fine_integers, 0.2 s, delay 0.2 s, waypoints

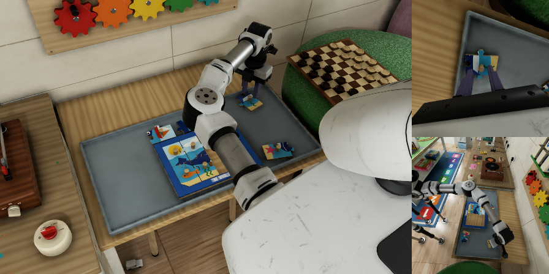R 779 -331 775, -1 1 -100, -93 -37 0, 32. Base. Camera 94 321 1635, 53 -37 -76, -55 -83 2
77901,-33088,77488,-25966,17670,152,3226,0,0,0

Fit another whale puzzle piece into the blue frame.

77654,-32955,75560,-25966,17672,144,3226,59,-51,1
